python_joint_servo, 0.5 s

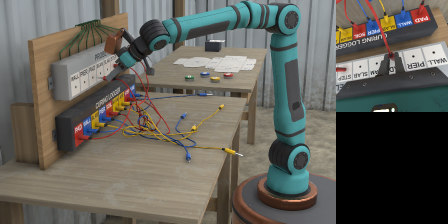R joints -28 4 93 -40 52 60, 786 259 253, 71 -19 -68, 26 97 0, 15. Camera 594 1914 637, -1 -95 -30, -100 1 -1
arm.servo_j([-0.490, 0.074, 1.618, -0.695, 0.906, 1.040])
arm.gripper.move(0.015)

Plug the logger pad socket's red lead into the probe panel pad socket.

arm.servo_j([-0.472, 0.093, 1.589, -0.652, 0.911, 0.989])
arm.gripper.move(0.007)
